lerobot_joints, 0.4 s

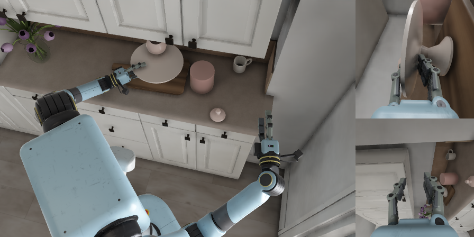R joints 24 0 97 70 -61 -143, 606 -54 1276, 57 82 0, 0 0 -100, 45. L joints -14 41 58 8 54 124, 423 558 1005, 98 -15 13, 13 -2 -99, 17. Torso joints 637. Camera 128 -356 2261, 20 41 -89, 85 -52 -5
{"right_j1.pos": 24.0, "right_j2.pos": 0.3, "right_j3.pos": 97.4, "right_j4.pos": 70.2, "right_j5.pos": -60.7, "right_j6.pos": -143.3, "right_grip.pos": 43, "left_j1.pos": -13.8, "left_j2.pos": 40.7, "left_j3.pos": 58.0, "left_j4.pos": 8.4, "left_j5.pos": 54.3, "left_j6.pos": 124.0, "left_grip.pos": 16, "t1.pos": 636.8}

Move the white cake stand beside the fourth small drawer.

{"right_j1.pos": 24.0, "right_j2.pos": 0.3, "right_j3.pos": 97.4, "right_j4.pos": 70.2, "right_j5.pos": -60.7, "right_j6.pos": -143.3, "right_grip.pos": 43, "left_j1.pos": -15.4, "left_j2.pos": 41.9, "left_j3.pos": 60.6, "left_j4.pos": 7.0, "left_j5.pos": 49.3, "left_j6.pos": 125.2, "left_grip.pos": 33, "t1.pos": 636.8}
